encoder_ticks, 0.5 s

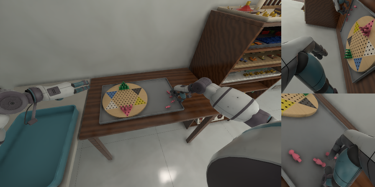R joints 2 57 13 110 56 -54 4, 556 -539 41, 0 0 -100, 99 11 0, 9, tips 24 37 133, 26 79 135, 8 54 93. L joints 63 51 -42 114 80 -40 -67, 731 112 266, 72 -24 -66, 12 97 -22, 119, tips 21 14 152, 30 -130 154, 6 -130 154. Torso joints 482. Base. Camera 187 -36 685, 62 -30 -72, -44 -90 0
2070,2698,2195,3294,2680,1438,2091,9,24,37,133,26,79,135,8,54,93,2762,2634,1565,3350,2956,1597,1284,119,21,14,152,30,-130,154,6,-130,154,482,0,0,2048

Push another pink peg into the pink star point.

2096,2679,2154,3296,2640,1443,2106,9,24,37,133,26,79,135,8,54,92,2762,2634,1565,3349,2957,1597,1283,119,21,13,152,30,-130,154,6,-130,154,482,0,0,2048
